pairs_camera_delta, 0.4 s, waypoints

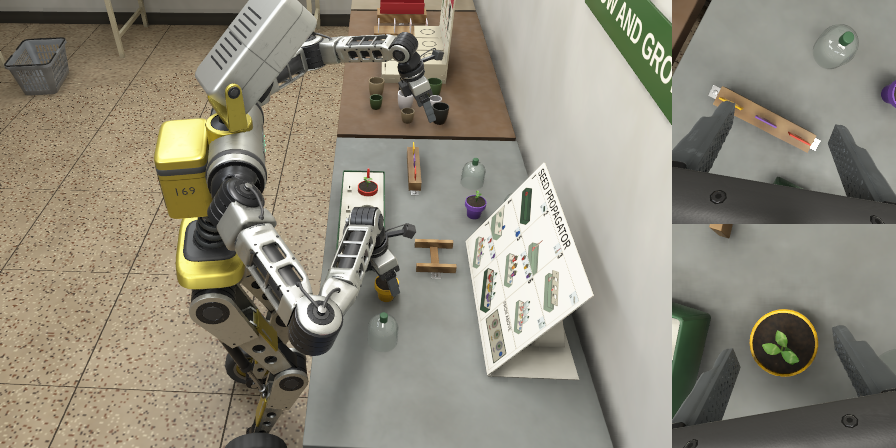R 116 128 1369, 26 64 72, 45 59 -68, 79. L 255 -324 1643, 38 64 67, 22 64 -74, 80. Base. Camera 1065, -2 -75 -66

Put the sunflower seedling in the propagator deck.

R: position x=+3 y=+9 z=+10 rotation rx=+0.0 ry=+0.1 rz=-0.1 | L: position x=+0 y=+0 z=+0 | base forward=+0 left=+0 turn_left=+0.0
